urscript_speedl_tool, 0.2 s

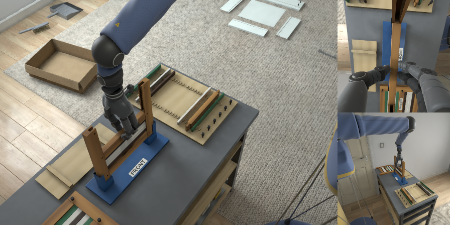R -185 968 744, 2 100 -1, 80 -2 -60, 14, tips 0 -18 176, 15 18 178, -15 18 178. Base. Camera 1189, -2 76 65, 100 2 0

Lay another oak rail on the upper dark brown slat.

speedl(in_tool([0.001, 0.002, 0.010, 0.00, 0.00, 0.00]), a=5)
rq_move(254)
set_thumb([0.000, -0.090, 0.035])
set_index([0.000, 0.080, 0.030])
set_middle([0.000, 0.075, 0.025])
set_base([0.000, 0.000, 0.00])
